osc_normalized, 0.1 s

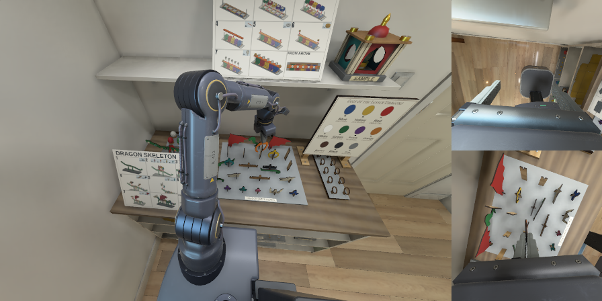R -168 -603 240, -14 -6 -99, -38 92 0, 3. L 409 176 323, 0 0 -100, 0 -100 0, 110. Base. Head -86 49. Camera -24 -79 761, 5 -65 -76, -100 -7 0

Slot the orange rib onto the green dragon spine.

[0.141, -0.005, 0.011, -0.001, -0.002, 0.081, 1.00, 0.000, 0.000, 0.000, 0.000, 0.000, 0.000, -1.00, 0.000, 0.000, 0.000, 0.000, 0.000]
